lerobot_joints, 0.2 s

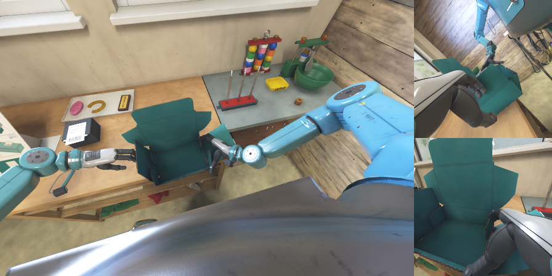R joints 71 45 -129 117 144 42 -16, 359 -77 60, 3 69 -73, 100 3 7, 96, tips 22 -36 107, 21 128 110, 4 128 111. L joints 24 57 -39 95 121 -57 -85, 381 214 107, 5 -42 -91, -10 90 -42, 49, tips 15 -15 124, 21 -79 125, 4 -79 125. Torso joints 416. Base. Head -15 57. Camera 101 -19 609, 52 -14 -84, -27 -96 0
{"right_j1.pos": 71.2, "right_j2.pos": 45.3, "right_j3.pos": -129.0, "right_j4.pos": 116.8, "right_j5.pos": 144.1, "right_j6.pos": 41.9, "right_j7.pos": -16.5, "right_grip.pos": 100, "right_thumb_x.pos": 22.4, "right_thumb_y.pos": -36.4, "right_thumb_z.pos": 106.9, "right_index_x.pos": 21.4, "right_index_y.pos": 127.6, "right_index_z.pos": 109.6, "right_middle_x.pos": 4.1, "right_middle_y.pos": 128.5, "right_middle_z.pos": 110.9, "left_j1.pos": 23.6, "left_j2.pos": 57.3, "left_j3.pos": -39.4, "left_j4.pos": 95.0, "left_j5.pos": 121.3, "left_j6.pos": -57.5, "left_j7.pos": -85.0, "left_grip.pos": 51, "left_thumb_x.pos": 15.2, "left_thumb_y.pos": -14.6, "left_thumb_z.pos": 124.1, "left_index_x.pos": 21.2, "left_index_y.pos": -78.6, "left_index_z.pos": 125.2, "left_middle_x.pos": 4.0, "left_middle_y.pos": -78.8, "left_middle_z.pos": 124.8, "t1.pos": 416.0, "forward.pos": 0.0, "left.pos": 0.0, "turn_left.pos": 0.0, "pan.pos": -15.4, "tilt.pos": 57.2}

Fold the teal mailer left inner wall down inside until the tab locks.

{"right_j1.pos": 70.8, "right_j2.pos": 45.0, "right_j3.pos": -128.3, "right_j4.pos": 115.3, "right_j5.pos": 143.5, "right_j6.pos": 41.4, "right_j7.pos": -15.7, "right_grip.pos": 100, "right_thumb_x.pos": 15.0, "right_thumb_y.pos": -24.1, "right_thumb_z.pos": 116.1, "right_index_x.pos": 20.9, "right_index_y.pos": 115.8, "right_index_z.pos": 118.0, "right_middle_x.pos": 4.0, "right_middle_y.pos": 117.1, "right_middle_z.pos": 118.7, "left_j1.pos": 23.8, "left_j2.pos": 57.2, "left_j3.pos": -39.5, "left_j4.pos": 94.9, "left_j5.pos": 121.2, "left_j6.pos": -57.6, "left_j7.pos": -84.8, "left_grip.pos": 51, "left_thumb_x.pos": 15.5, "left_thumb_y.pos": -15.0, "left_thumb_z.pos": 123.9, "left_index_x.pos": 21.2, "left_index_y.pos": -78.6, "left_index_z.pos": 125.1, "left_middle_x.pos": 4.0, "left_middle_y.pos": -79.5, "left_middle_z.pos": 125.3, "t1.pos": 415.6, "forward.pos": 0.0, "left.pos": 0.0, "turn_left.pos": 0.0, "pan.pos": -15.4, "tilt.pos": 57.2}
